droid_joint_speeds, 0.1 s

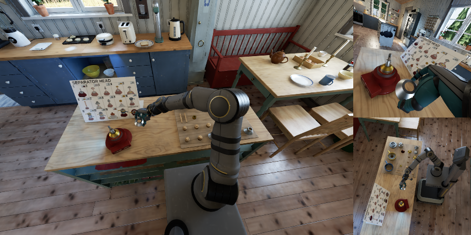R joints 18 32 48 110 45 17 -55, 446 301 168, -20 39 -90, 76 64 11, 35, tips 13 6 104, 12 71 105, 5 37 59. Torso joints 559. Base. Head -8 52. Camera 14 148 724, 61 -9 -79, -15 -99 0

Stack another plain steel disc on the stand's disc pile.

[-1.09, 0.11, -0.60, -0.57, -0.25, -0.11, 0.70, 0.75, 0.000, 0.000, 0.000, 0.000, 0.000, 0.000, 0.000, 0.000, 0.000, 0.000, 0.000, 0.000, 0.00, 0.00, 0.00]
